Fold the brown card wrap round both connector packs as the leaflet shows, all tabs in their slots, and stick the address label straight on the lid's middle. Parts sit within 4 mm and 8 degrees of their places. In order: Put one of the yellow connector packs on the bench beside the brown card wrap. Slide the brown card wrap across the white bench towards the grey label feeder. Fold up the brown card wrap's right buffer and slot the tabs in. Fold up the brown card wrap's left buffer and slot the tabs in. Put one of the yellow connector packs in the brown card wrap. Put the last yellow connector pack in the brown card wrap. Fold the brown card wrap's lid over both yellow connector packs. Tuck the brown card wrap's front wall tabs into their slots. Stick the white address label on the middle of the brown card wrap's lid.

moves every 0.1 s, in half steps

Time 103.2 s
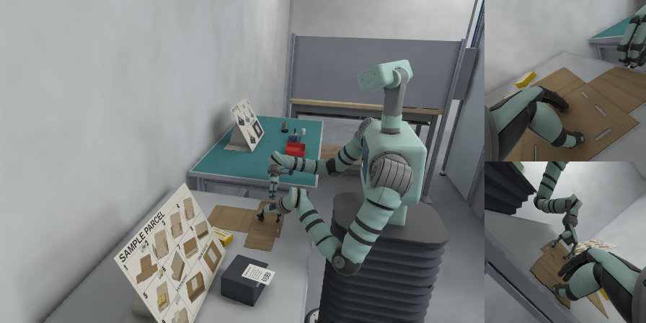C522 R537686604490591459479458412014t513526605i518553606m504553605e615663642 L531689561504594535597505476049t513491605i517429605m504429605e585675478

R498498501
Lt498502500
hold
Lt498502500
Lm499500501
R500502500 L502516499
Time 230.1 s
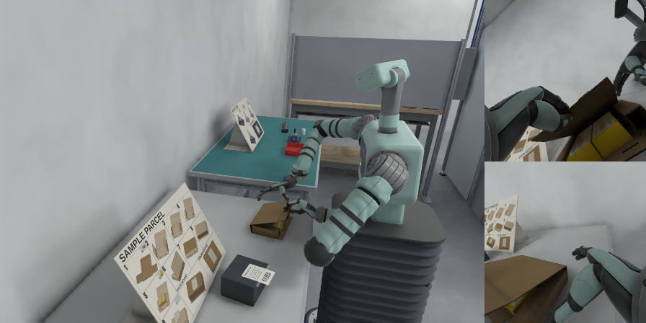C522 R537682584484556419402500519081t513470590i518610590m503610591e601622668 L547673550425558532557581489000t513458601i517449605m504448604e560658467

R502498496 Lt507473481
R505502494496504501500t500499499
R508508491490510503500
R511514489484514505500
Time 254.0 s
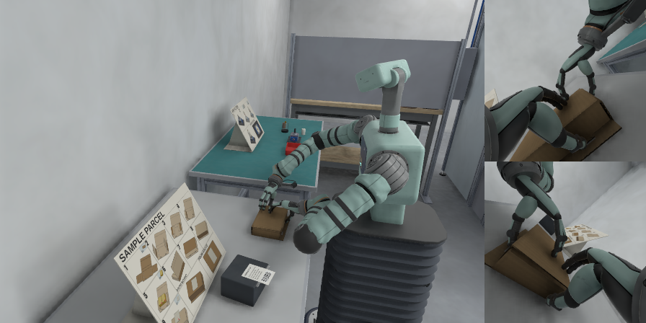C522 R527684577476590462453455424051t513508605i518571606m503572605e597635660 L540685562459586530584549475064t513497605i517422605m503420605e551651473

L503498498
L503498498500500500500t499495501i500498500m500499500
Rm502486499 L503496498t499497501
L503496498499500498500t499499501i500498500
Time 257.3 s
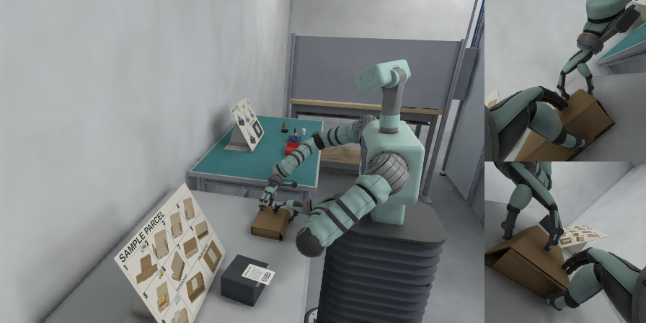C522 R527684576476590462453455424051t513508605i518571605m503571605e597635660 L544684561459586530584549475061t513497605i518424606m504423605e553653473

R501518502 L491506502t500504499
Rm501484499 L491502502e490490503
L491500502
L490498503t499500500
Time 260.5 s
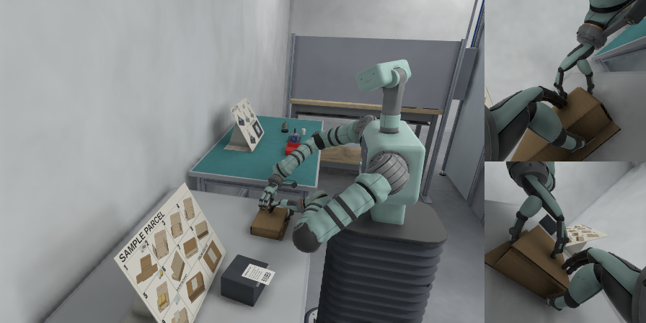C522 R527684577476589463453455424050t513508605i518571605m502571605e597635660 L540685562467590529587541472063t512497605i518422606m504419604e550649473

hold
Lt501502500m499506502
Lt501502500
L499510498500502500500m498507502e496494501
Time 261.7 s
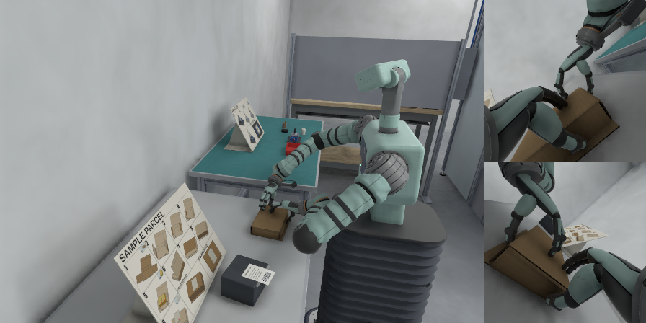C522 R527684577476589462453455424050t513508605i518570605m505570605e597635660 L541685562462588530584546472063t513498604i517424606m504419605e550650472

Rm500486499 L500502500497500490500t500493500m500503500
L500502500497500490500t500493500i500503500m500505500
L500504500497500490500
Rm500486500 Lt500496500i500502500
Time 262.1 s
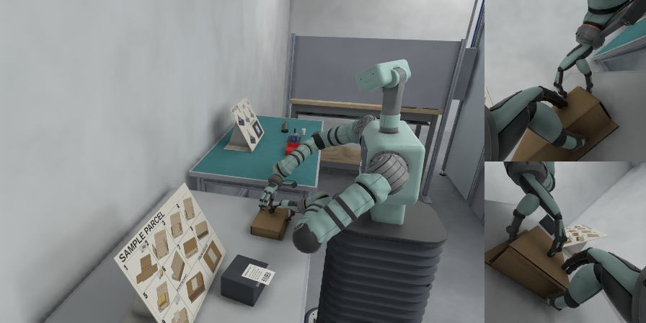C522 R527684577476590463453455424050t513508605i518570605m504570605e597635660 L541685561467590529587541472062t513495604i518425605m504418604e550649472

L497506500498500494500t500498500
Rm500487500 Li500501500m500505501
L500506500t499499500
hold
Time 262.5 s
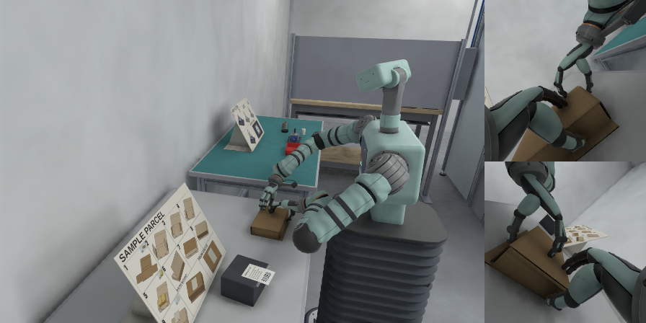C522 R528684577476589462453455424050t513508605i518570605m503570605e597635660 L542685561468590528587540472062t513496604i518424605m504418604e550649472

Li500501500
Lt500501500i500499500m500504501
L502506499t500504500i500497500m500503501
L508498497500502500500t500506500i500496500m500502501e497496500
L512488496502502506500
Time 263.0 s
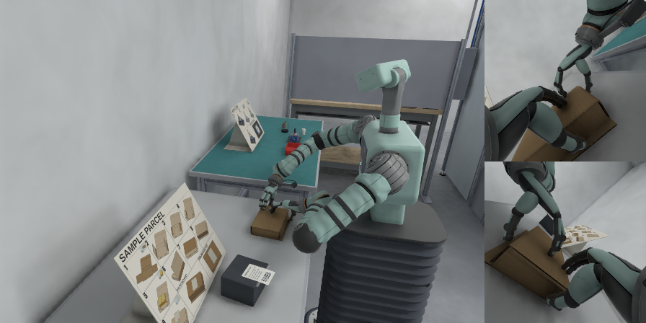C522 R527684577476589462453455424050t513508605i518570605m503570605e597635660 L542685561467590528587540471067t513499604i518421605m504417605e550649472

Rm501488500 L515474493504500509500i500498500m499503501
L520468493506500511500m499500500
L514478495
hold
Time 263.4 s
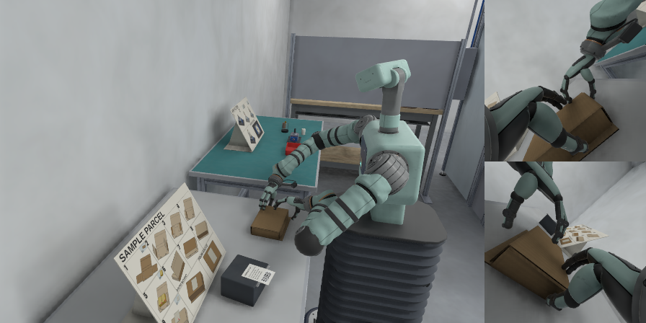C522 R527684577476589462453455424050t513508605i518570605m504570605e597635660 L546680560462587531584547472070t513502604i518419605m503419605e552651471

hold
Rm500488500
Rt500497500i500503500m500492500 L502496499t500498500i500503500m500503500
R503516500t500496500i500504500m500493501 L505486496500500503500t500495500m500502500
R501512502m500494501 L505474494501500504500t500497500i500502500
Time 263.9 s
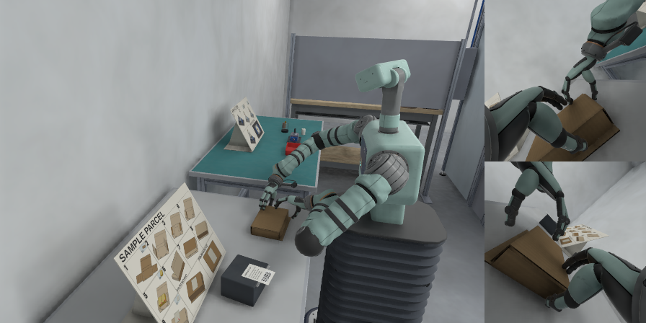C522 R528684577476590463453456424054t513505605i518573605m504571605e597635660 L546678560461587531583548472065t513499604i518422605m503421605e552652471

R502502503m500494501 L501464484502500509500t500493500i500506500m500506500e494490489
R503488508m500495501 L491460469504500515500t500489500i500511500m500512500e489480476
R505466514m500495500 L479466440503500520500t500488500i500512500m500512500e489462443
R508450517t500502500i500497500m500498499 L472476413504500525500t500489500i500512500m500512500e492440413
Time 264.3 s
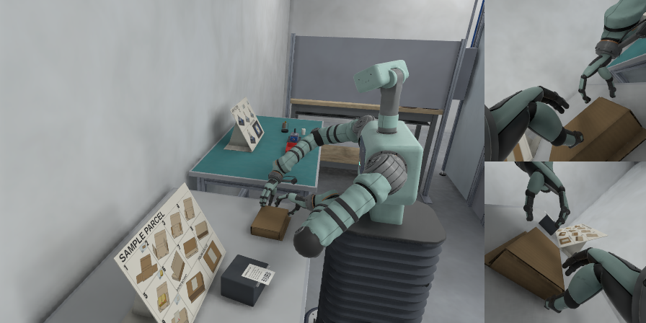C522 R528680580478591464452458423054t513504605i518574605m504567606e597631663 L542670550450580533577558473043t513488605i518433605m503432605e551647464

R509458516502506499500i500498500m500502499 L467480402505500526500t500496500i500503500m500502500e499426403
R510472513500512497500t500508500i500495500m500501499 L465482398505498526500t501483497i500511498m500506499e508422406
R509476516499518496500t500503500i500498500m500504500e511478514 L465482398504498525500t500499500i500504500m500504500e518420411
R509474518499524496500t500504500i500497500m500501500e525502513 L463484400504500525500t500498500e527420417
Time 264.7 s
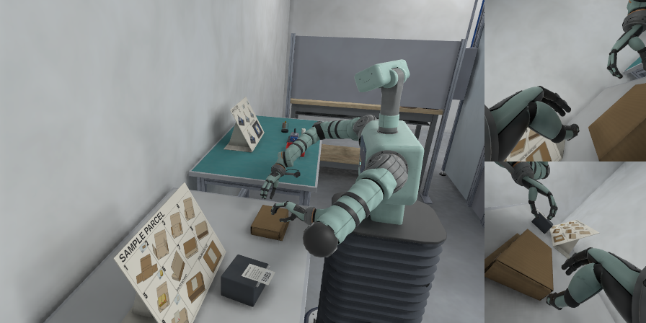C522 R529674583476591466445459427048t513509605i518570605m504568605e599624667 L535667531437570535566571475026t513478603i518441605m503438605e552630443

R509474521498526494500t500499500i500501500m500502500e539526511 L463484402504500525500t500495500i500504500m500502500e534424426
R508472524500528493500i500501500e540530507 L463484402504498525500t501480494i499513496m500506498e540430437
R509472526501528494500i500501500 L465484401504498525500t500498500i500502500m500502500e544438446
R508472524499526496500 L467484404505498524500t499507501i500495501m500500501e542448456
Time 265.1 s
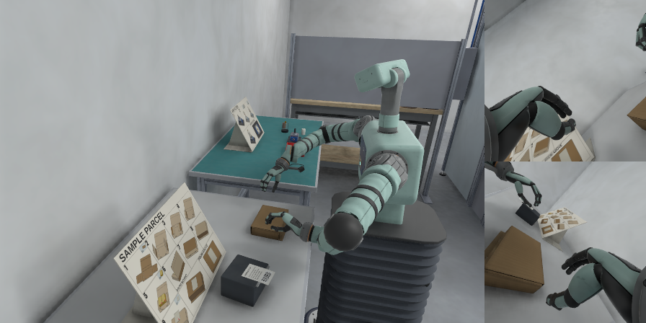C522 R531668589474592472428462442049t513508605i518571605m504570605e608629669 L526662506424554537549584478013t513470602i517447604m503442604e562614429

R508472524499526496500 L473488425505500519500
R508472524499526496500 L481490449503500513500
R508472524499526496500 L491494474500498507500
R508472524499526496500
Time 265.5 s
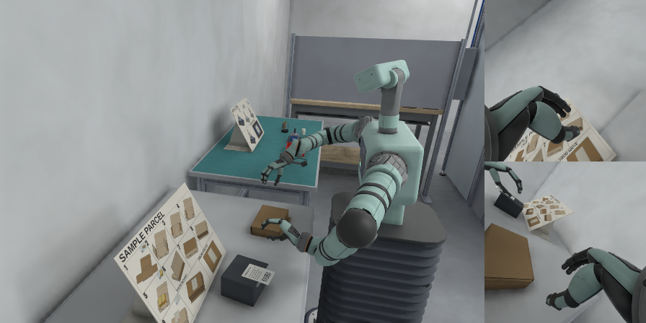C522 R532662594472593476417464458050t513508605i518571605m504570605e612631670 L522661496420547538542588480027t512481604i518440605m503441606e567608424

R507478520500520497500
R504484512502514499500
R504492505 L502498499
hold
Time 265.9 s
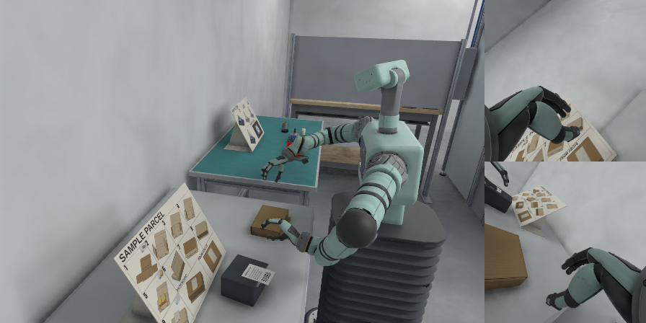C522 R533659597471594479413465465050t513508605i518571605m504570605e614631670 L522661496420547538542588480028t512481604i518440605m503441606e567608424

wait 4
R503498500 L504496502
hold
hold
R501498502
hold
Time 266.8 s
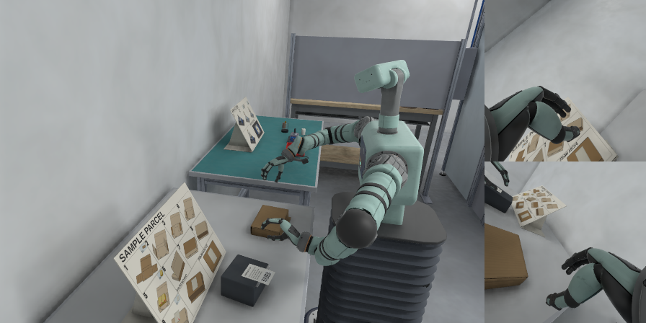C522 R533660597471594479413465465050t513508605i518571605m504570605e614631671 L522661497420547538542588480028t512481604i518440605m503441606e567608424

R503498500
B496506500
B488517500
B480528500
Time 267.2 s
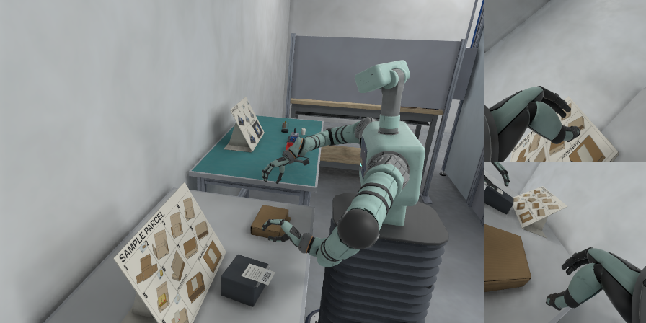C522 R534660594471593479413465466050t513508605i518571605m504570605e616631667 L524661493420547537543588479028t512481604i518440605m503441606e569608420

B474537501
B469544501
B466548500
B466548500
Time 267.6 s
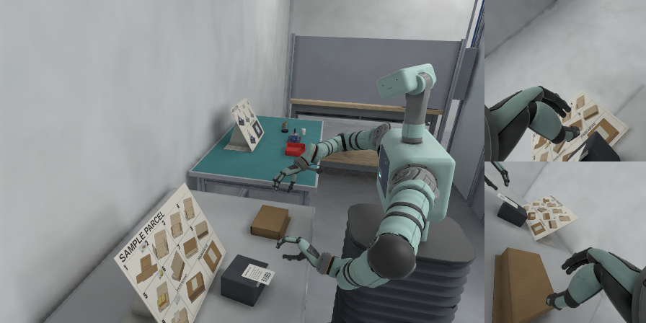C522 R544659569471594480413465465050t513508605i518571605m504570605e624631646 L534661468420547537542588480028t512481604i518440605m503441606e577608399

R499500506499502498500 B469544501
R499500506 B473538501
B479530500
B487519500
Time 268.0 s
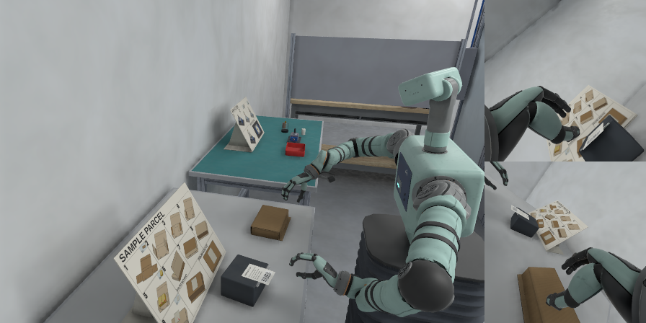C522 R551659551471594480412466466050t513508605i518571605m504570605e631631627 L541661450420547537542588480028t512481604i518440605m503441606e585608380

hold
hold
L496500511 B500500500
L491514504
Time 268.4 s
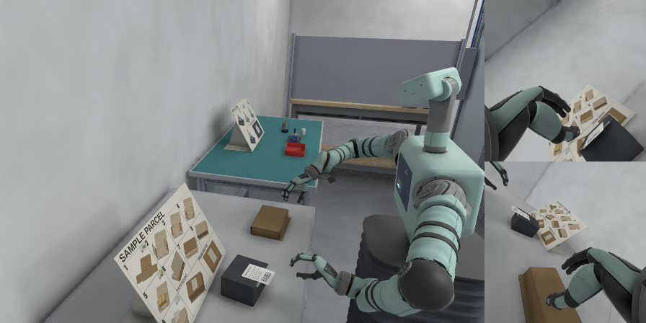C522 R551660552472594479412466466050t513508605i518571605m504570605e632631624 L540661451420547537542588480028t512481604i518440605m503441606e585608378

L486532495
L478550497
L466558506
L465540514499500498500
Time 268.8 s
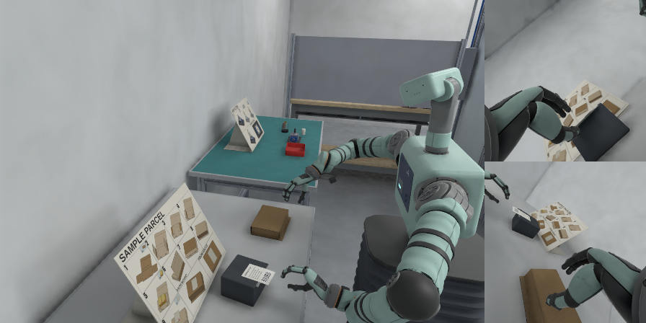C522 R551659550472594479412466466050t513508605i518571605m504570605e632631624 L534673451420547538542589480028t512481604i518440605m503441606e582617381

L471516515
L484502509e498510504
hold
hold
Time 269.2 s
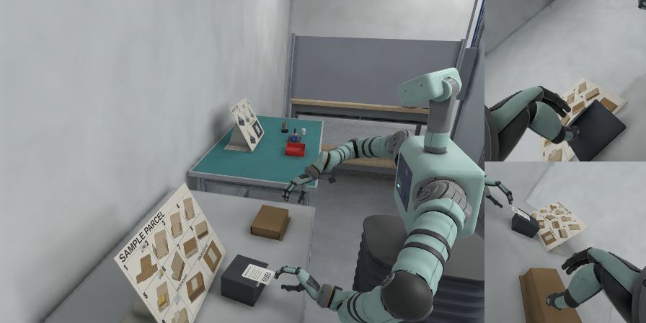C522 R551660551472594479412466466050t513508605i518571605m504570605e632631624 L531674453420547537543588480028t512481604i518440605m503441606e581619383

hold
L491498502
L482498506
L473496511
